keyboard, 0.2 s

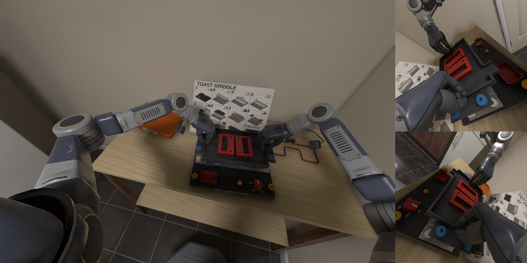R 301 501 392, 1 100 7, -97 -1 24, 1, tips 16 39 124, 22 54 126, 4 56 126, -13 57 122, -28 50 110. L 35 501 434, 1 100 7, -100 0 8, 1, tips 15 -39 124, 20 -54 126, 4 -56 125, -13 -57 122, -27 -51 109. Base. Camera 627, 0 71 70, 100 0 0

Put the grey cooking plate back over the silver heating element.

R> f6 s5 x1 L> a1 f7 s5 x1
